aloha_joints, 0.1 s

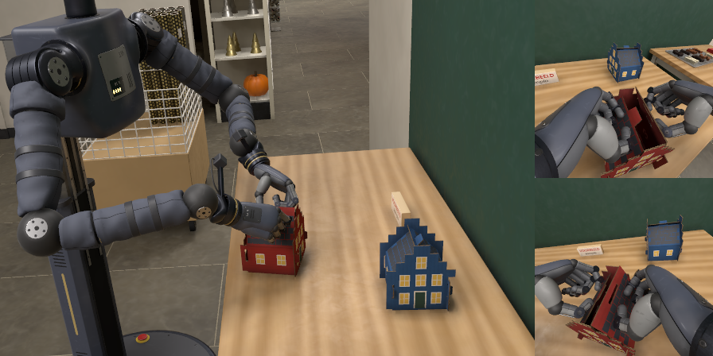R joints 13 36 -28 103 57 -43 36, 517 -113 918, -4 70 -71, 100 5 0, 8, tips 17 30 107, 18 64 108, 6 44 74, -10 40 66, -22 39 60. L joints 42 28 -77 102 9 -42 107, 512 -62 918, 5 -71 -71, -100 -6 -1, 8, tips 18 -30 107, 18 -64 108, 7 -43 74, -10 -41 66, -21 -39 59. Torso joints 791. Base. Camera 894 -1263 1555, -29 87 -39, 96 28 -7
[0.738, 0.492, -1.335, 1.774, 0.163, -0.730, 1.865, 0.08, 0.018, -0.030, 0.107, 0.018, -0.064, 0.108, 0.007, -0.043, 0.074, -0.010, -0.041, 0.066, -0.021, -0.039, 0.059, 0.224, 0.635, -0.495, 1.797, 1.000, -0.748, 0.622, 0.09, 0.017, 0.030, 0.107, 0.018, 0.064, 0.108, 0.006, 0.044, 0.074, -0.010, 0.040, 0.066, -0.022, 0.039, 0.060, 0.791, 0.000, 0.000, 0.000]

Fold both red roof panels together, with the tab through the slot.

[0.738, 0.492, -1.336, 1.774, 0.164, -0.730, 1.865, 0.08, 0.018, -0.030, 0.107, 0.017, -0.064, 0.108, 0.007, -0.043, 0.074, -0.010, -0.041, 0.066, -0.021, -0.039, 0.059, 0.219, 0.637, -0.494, 1.803, 0.997, -0.748, 0.625, 0.09, 0.017, 0.030, 0.107, 0.017, 0.064, 0.108, 0.006, 0.043, 0.074, -0.010, 0.040, 0.066, -0.021, 0.039, 0.059, 0.791, 0.000, 0.000, 0.000]
